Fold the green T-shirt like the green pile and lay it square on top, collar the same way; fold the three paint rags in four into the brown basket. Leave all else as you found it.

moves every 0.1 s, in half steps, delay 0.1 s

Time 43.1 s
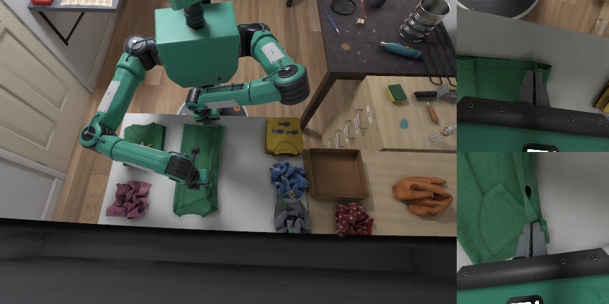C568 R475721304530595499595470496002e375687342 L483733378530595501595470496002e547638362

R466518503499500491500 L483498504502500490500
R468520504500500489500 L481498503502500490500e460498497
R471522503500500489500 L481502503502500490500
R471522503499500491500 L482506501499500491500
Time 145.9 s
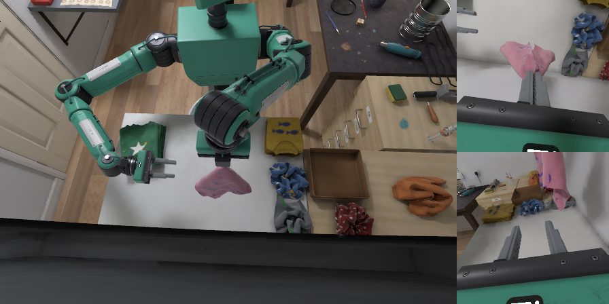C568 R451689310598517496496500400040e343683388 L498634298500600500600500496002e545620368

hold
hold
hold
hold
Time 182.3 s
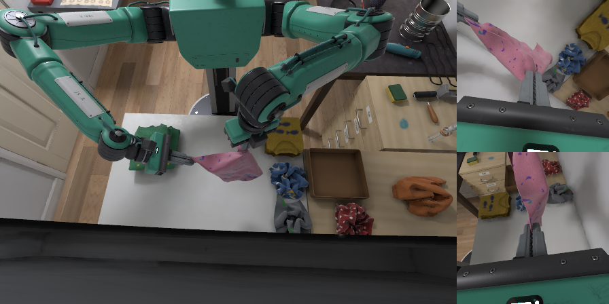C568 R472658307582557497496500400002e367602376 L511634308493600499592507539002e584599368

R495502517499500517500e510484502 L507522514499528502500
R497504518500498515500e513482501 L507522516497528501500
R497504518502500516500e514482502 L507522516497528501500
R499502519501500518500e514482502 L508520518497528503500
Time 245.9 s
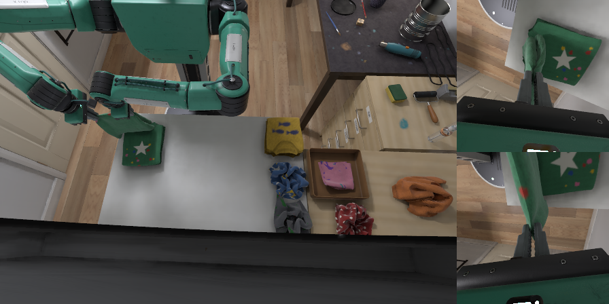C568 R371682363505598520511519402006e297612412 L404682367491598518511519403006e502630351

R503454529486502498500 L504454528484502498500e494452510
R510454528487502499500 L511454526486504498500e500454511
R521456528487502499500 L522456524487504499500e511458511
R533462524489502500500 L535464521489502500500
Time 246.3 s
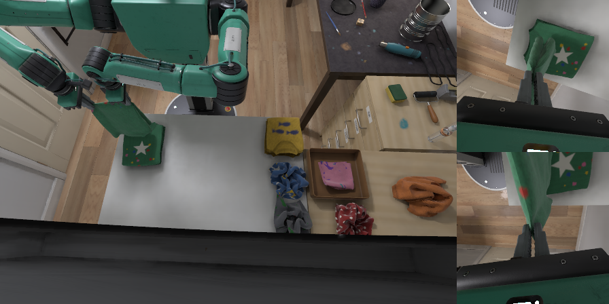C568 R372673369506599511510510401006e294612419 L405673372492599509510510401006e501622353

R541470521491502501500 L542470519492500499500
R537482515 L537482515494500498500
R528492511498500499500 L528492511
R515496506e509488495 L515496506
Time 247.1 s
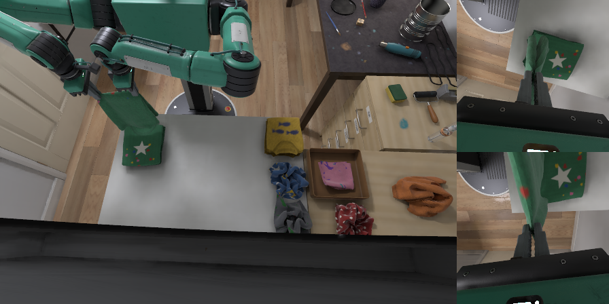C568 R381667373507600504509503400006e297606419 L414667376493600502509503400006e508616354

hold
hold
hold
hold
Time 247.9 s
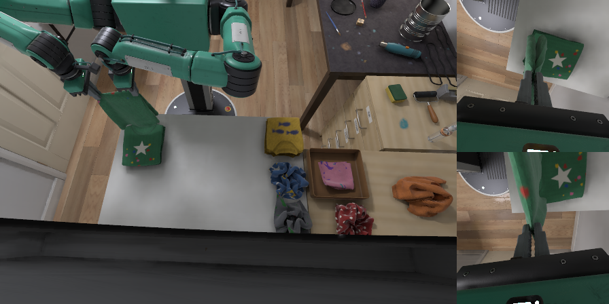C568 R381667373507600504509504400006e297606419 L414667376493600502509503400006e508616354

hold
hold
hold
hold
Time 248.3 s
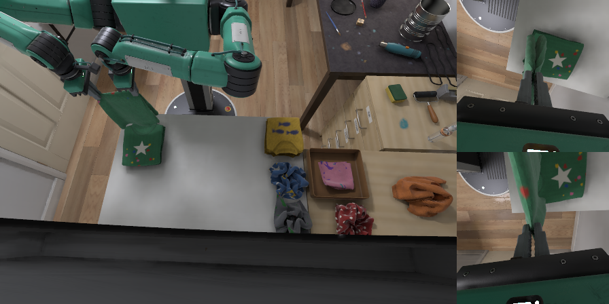C568 R381667373507600504509504400006e297606419 L414667376493600502509503400006e508616354

hold
hold
hold
hold
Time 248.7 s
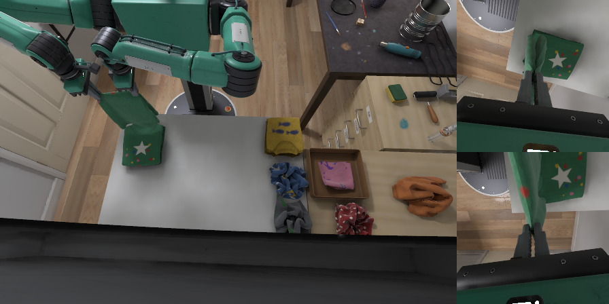C568 R381667373507600504509504400006e297606419 L414667376493600502509503400006e508616354

hold
R502504512 L500504511
R500510522 L501510520500502500500
R499516530500502500500 L499516528500504500500
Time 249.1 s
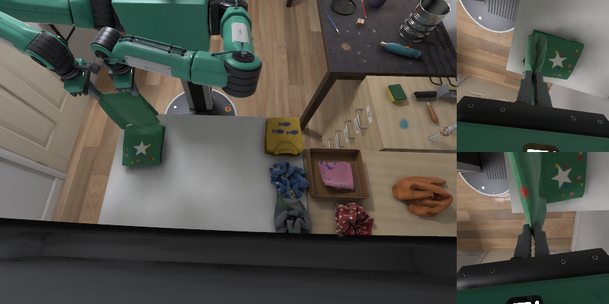C568 R381667374507600504509503400006e297606419 L414667377492600502509503400006e508617354

R498520536500504500500 L499520534
R499524539500504500500 L498524536502502501500
R499524539 L501526535
R500526537502500501500 L501528535502502501500
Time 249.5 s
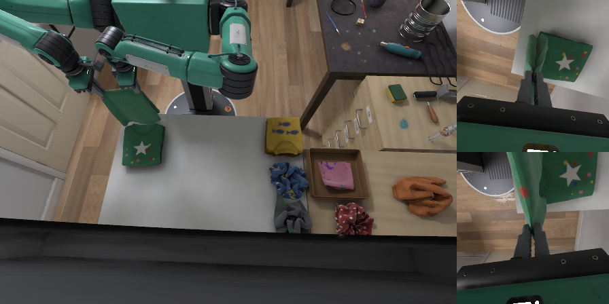C568 R380672381507600504507504400006e294609422 L413672383492600503507504400006e505618354

R501528535504500500500 L500528537502502501500
R501532529504500500500e495510502 L500532530504500502500
R500536522504500502500 L500536522504500500500
R502538512504500502500 L502540512506500500500e496526494
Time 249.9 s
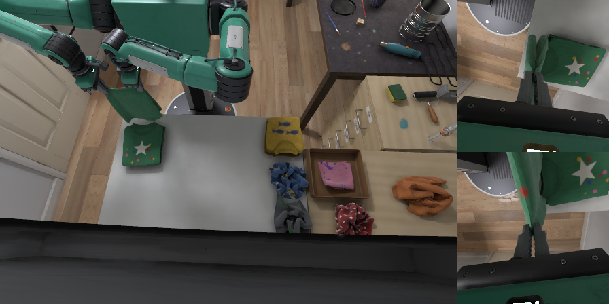C568 R379679388507600507507506400006e292612423 L413678390492600505506506400006e503622353

R503540503506500500500 L504540502506500500500e505526493
R503532486506500500500 L503532486506500502500
R505522472506500500500 L505524472506500500500
R506514464506500500500 L506514464506500500500
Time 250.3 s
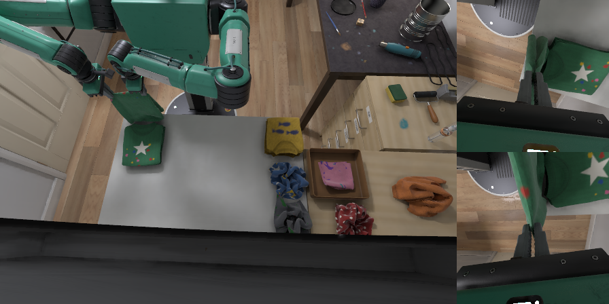C568 R379687388506599511507510401006e293614419 L413687390492599510506510401006e503627351

R507512462506500500500 L505512461506500500500
R505512461506502500500 L505512461506500500500
R504512463508500501500e521494465 L504514463508500501500
R504512463508500501500e523494464 L504514463508500501500
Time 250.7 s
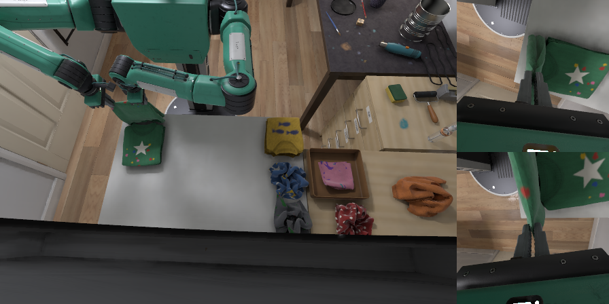C568 R380691378506598517506517402006e298614410 L413691381492598516506517402006e508634350

R504514463508500501500e521500463 L505514461508500501500
R504516463508500501500e521504463 L504514463508500501500
R503516462508500501500 L502516464508500501500
R504518465508500501500 L504518465508500501500
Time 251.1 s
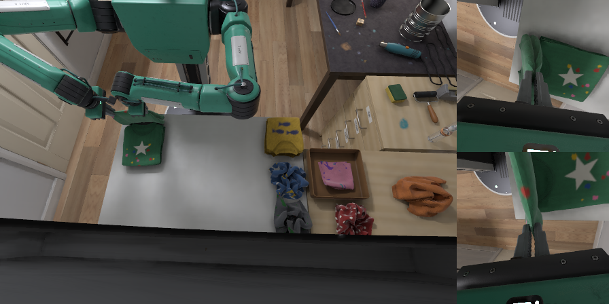C568 R381694371505597523506523403006e301614404 L414694373491597522506523403006e511638350

R505520467509500499500 L504518465508500501500
R505522467508500501500 L505522467508500501500
R503522467508500501500 L505522467508500501500e504520500
R503522467508500501500e526510463 L503522467508500501500
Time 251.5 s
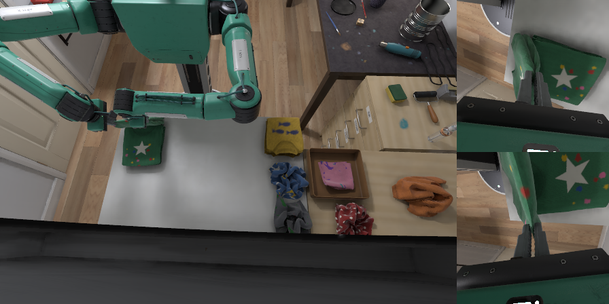C568 R381699363505595530506529405006e306616397 L414698365491595528505529404006e512644350

R505520467508500501500 L503522467508500501500
R505520466508500501500 L503522467510500502500
R504520465508500501500 L505520466510500502500
R504520465508500501500 L504518465509500499500
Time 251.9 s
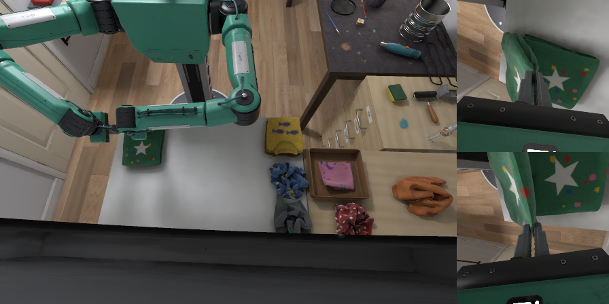C568 R382704355505593536506536407006e311619390 L415704358490593535505536407006e512648350

R503520467509502499500 L503520467509500499500
R505520467509500499500 L503522467508500501500
R505522467508500501500 L505522467508500501500
R504524469510500502500 L504524469508500501500
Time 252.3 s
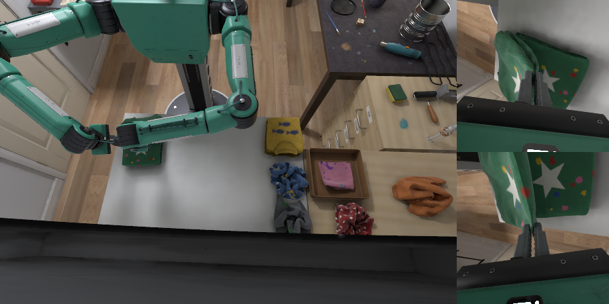C568 R382708347505590542506542409006e316623383 L415708350490590542505542409006e511653350

R503526471510500502500 L503526471508500501500
R503528471508500501500e538524466 L503528471509500499500
R504526474508500501500 L502528473509500499500
R504520480506500500500 L502522479508500501500
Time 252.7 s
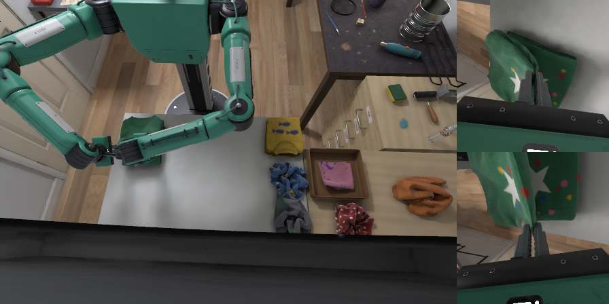C568 R383714341504587549506549413006e323628377 L416714343490587548505548413005e508658350

R503516488504500500500 L503514488
R502506494502500501500 L502506494
hold
R501498503
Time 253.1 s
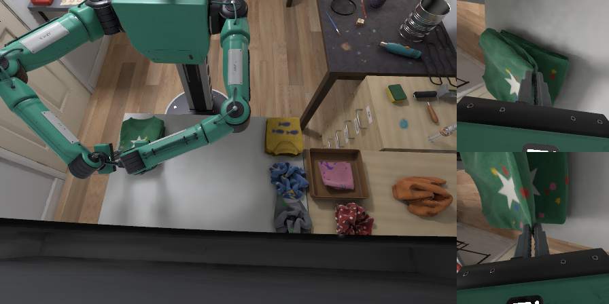C568 R383718337504585552506552415006e326631373 L416718339490585551505552414005e506661350

L503498503502500501500
hold
L502498501
hold
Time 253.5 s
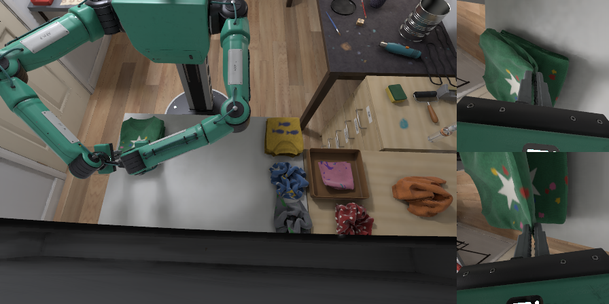C568 R383718337504585552506552415006e326631373 L416718339489585551504552415005e506662350

hold
R500498500
hold
hold
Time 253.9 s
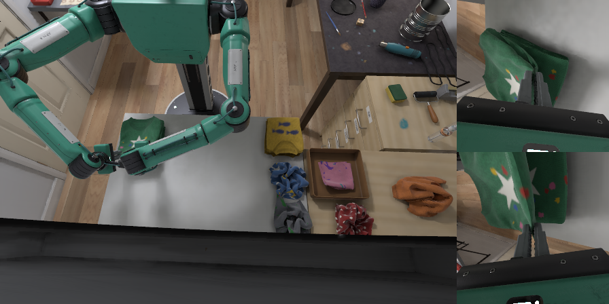C568 R383718337504585552505552415006e326631373 L416718339489585551504552415005e505662350

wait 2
R503498499502500501500 L503500499
R502500494504500502500 L503502493503498499500
R502504490504500500500 L505504489504498500500
R503506488506500500500 L503506488506500500500
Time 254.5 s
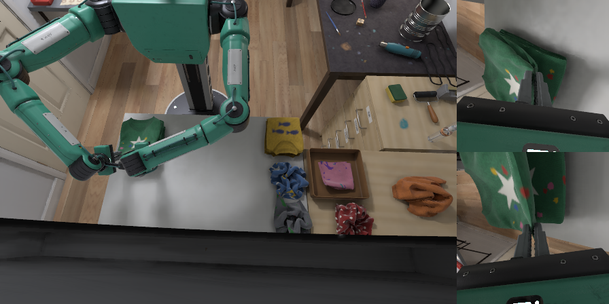C568 R383719336503584553505553415006e327632373 L416719338489585552506553415005e505662350

R502506490506500500500 L503510488506500500500e482506501
R502508490506500500500 L502512490506500500500
R500512489506500500500 L502512490504500500500
R502514490 L502512490504500500500
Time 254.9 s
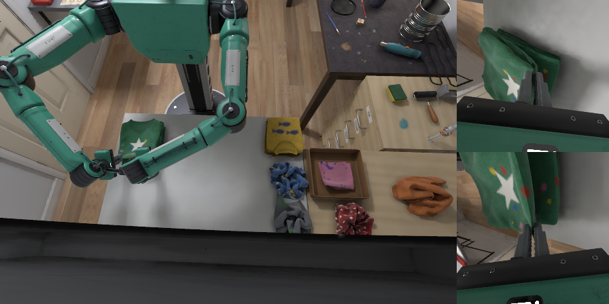C568 R383721333503582557505557418006e330635370 L416721335489582556505557418005e502663351

R500514494504500502500 L501512492504500500500
R502514496504500502500 L502514496504500502500
R503516499504500500500 L502516501504500502500
R501516503504500500500 L502518501504500500500
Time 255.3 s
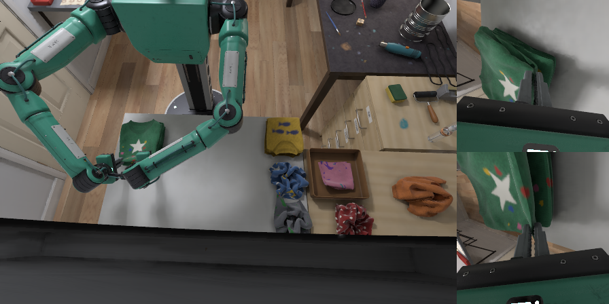C568 R383724331503580560505560420006e333638368 L416724333489580559505559420005e500666351

R501514503504500502500 L501514503504500500500
R501508503 L501508503
hold
R500500504
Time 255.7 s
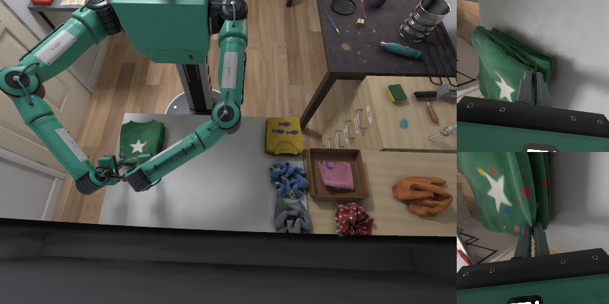C568 R383727331503579562505561421006e335641367 L416727333489579561505561421005e498668352

hold
hold
R501496503500500500508 L503498503500500500514
R501494503500500500520 L503494503500500500520
R501490503 L501490503
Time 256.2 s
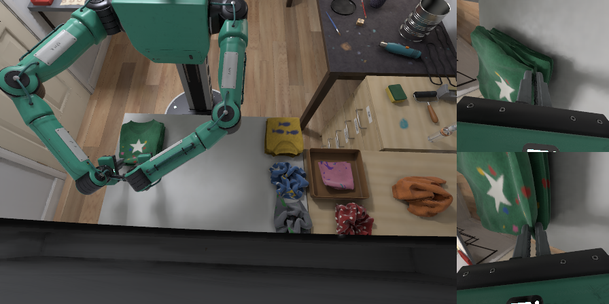C568 R383727331503579562505561421014e335641367 L416727333489579560505561421010e498668352

R503488503 L501488503
R503488503 L501490503
R503490499 L502490501
R501478487 L505478489
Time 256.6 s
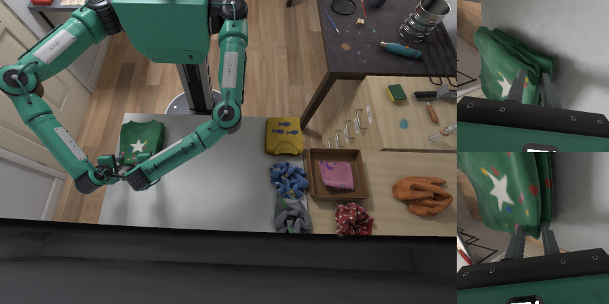C568 R383725332503579562505561421026e334640368 L416726333489579561505561421025e498668352

R499464476 L507464477
R501446461e529484488 L509446463e478466495
R501438455e537482485 L509440456
R501456470 L508456471
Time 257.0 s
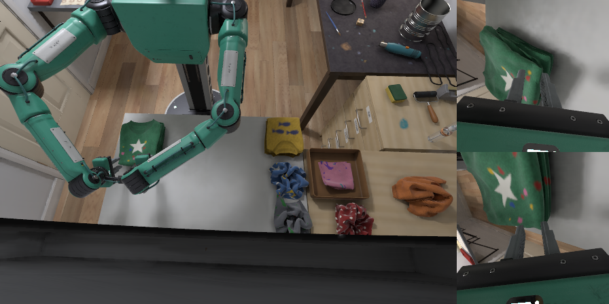C568 R382719326503579562505561421026e337638367 L417719328489579561505561421025e497663351

L506484492
R501498503
hold
hold
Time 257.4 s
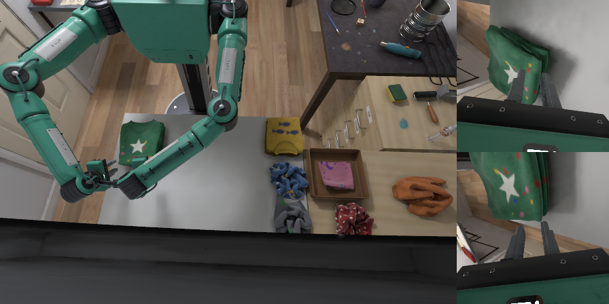C568 R382713322503579562505561421026e339636366 L418713324489579561505561421025e495660351

hold
B500502500
B500510500
B500521501
B500532501
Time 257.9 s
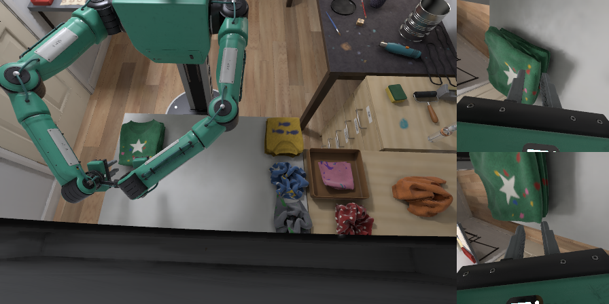C568 R384714322503579562505561421026e341636365 L420714324490579561506561421025e497660351

B501542502
B501551503
B501558503
B500562503
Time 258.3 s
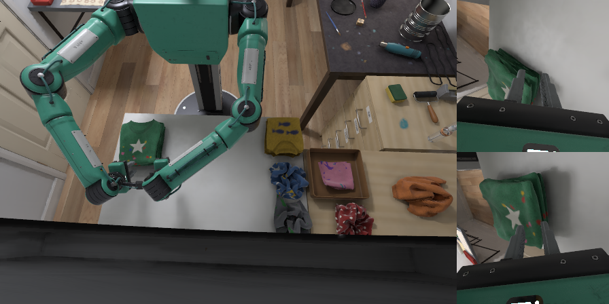C568 R405713320502579562506561421026e359636364 L441714322489579561506561421025e515660350

B500566503
B500568503
B501567503
B501565504
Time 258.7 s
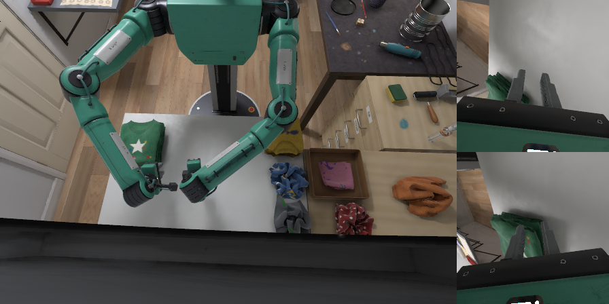C568 R435713318502579562506561421026e387636361 L470713321488579560507561421025e543660349

B501560504
B500554503
B500546502
B500537502
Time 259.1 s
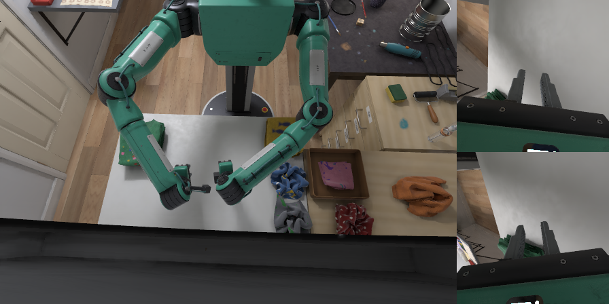C568 R461713317501579562507562421026e414636359 L497714319487579560507561421025e570660348

B501526501
B500515501
hold
hold
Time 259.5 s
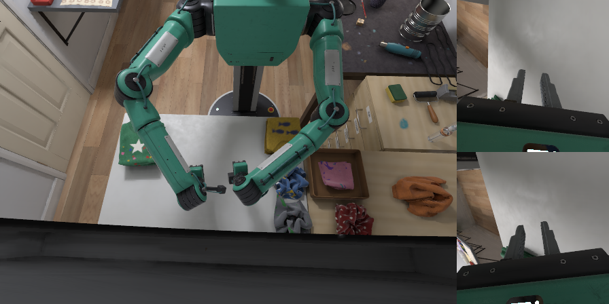C568 R472713316501579562507562422026e427636358 L507714319487579560508561421025e583660348

hold
hold
hold
hold
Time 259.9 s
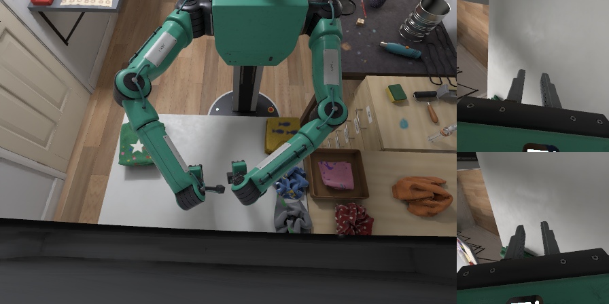C568 R471713316501579562507561421026e427636358 L506714319487579560508561421025e583660348

hold
hold
R520490508494502500505 L523492507494502500506
R544484514487504499500 L546484510487504499500
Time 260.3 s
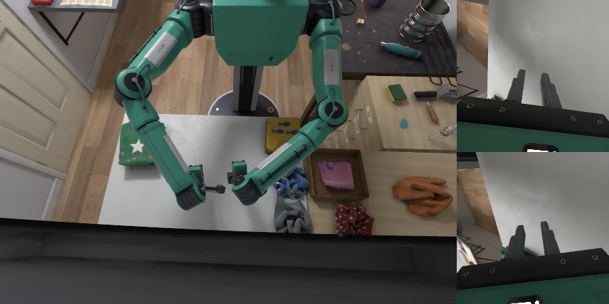C568 R471713316501579561507561421029e427636358 L507713319488579560508561421026e583660348

R567476521480506501500 L572476514481508499500
R581474524476508501505 L586474518477510497504e592464501
R588476523474510500500e512462503 L593474516474510496500
R589482521472510499503e520462499 L593480515474510496504
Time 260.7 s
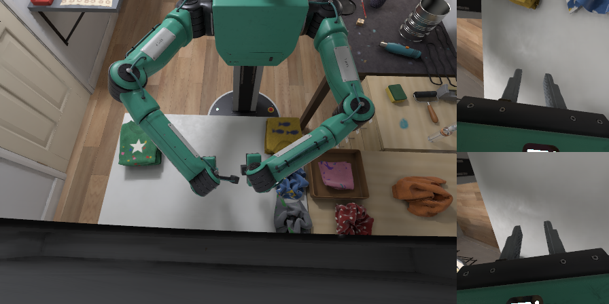C568 R486709320504587549503548413036e426629360 L522709322492588548504548412035e600654348

R589488519472508499500 L592486512475512498500
R592492518475508498503 L593494510475512498503
R593496516477506499500 L594498508477506497500
R593500515478504500500e557478489 L592500507479502498500
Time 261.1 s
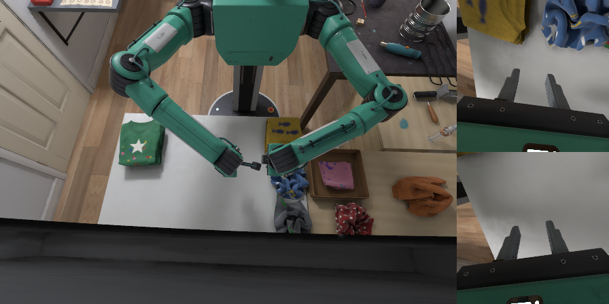C568 R505707324506595531497531405042e430621360 L542707324497595530497530405042e622648352

R593506515478502500500 L592506507481502499500
R591510516480500501505 L592510507482500501504
R590514513481500499500 L590514507482500501500e578500547
R591518511481500499500 L588518506481500499500e575498550
